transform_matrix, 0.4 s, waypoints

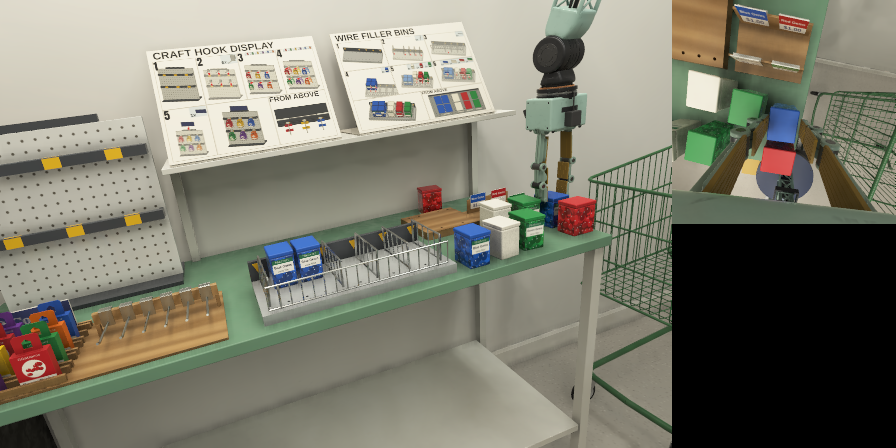R 655 133 98, 0 0 -100, 5 -100 0, 62. Base. Camera -180 981 425, 91 -26 -32, -31 -94 -12
matrix: 0.999 0.051 0.001 0.655 0.051 -0.999 -0.001 0.133 0.001 0.001 -1.000 0.098; gripper: 0.062
base: 0.000 0.000 0.000

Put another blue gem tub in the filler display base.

matrix: 0.999 0.051 0.002 0.655 0.051 -0.999 0.000 0.133 0.002 0.000 -1.000 0.104; gripper: 0.042
